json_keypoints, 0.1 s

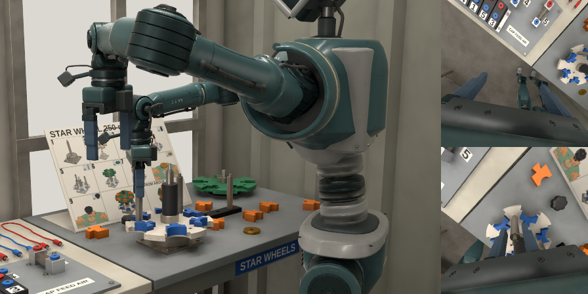R 483 4 146, 0 0 -100, 61 -79 0, 31. L 378 300 311, 0 0 -100, 1 -100 0, 110. Base. Camera -240 1282 527, 36 -91 -18, -93 -37 1
{"right": {"points": [482.7, 4.7, 265.6, 467.6, 24.5, 145.5, 498.5, -15.6, 145.7]}, "left": {"points": [378.8, 299.7, 430.9, 378.9, 235.2, 310.7, 377.7, 365.2, 311.2]}, "base": [0.0, 0.0, 0.000]}

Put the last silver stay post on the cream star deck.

{"right": {"points": [482.6, 4.8, 271.6, 467.6, 24.5, 151.5, 498.5, -15.6, 151.7]}, "left": {"points": [378.9, 299.7, 430.9, 379.0, 235.2, 310.6, 377.8, 365.2, 311.1]}, "base": [-0.1, 0.3, 0.000]}
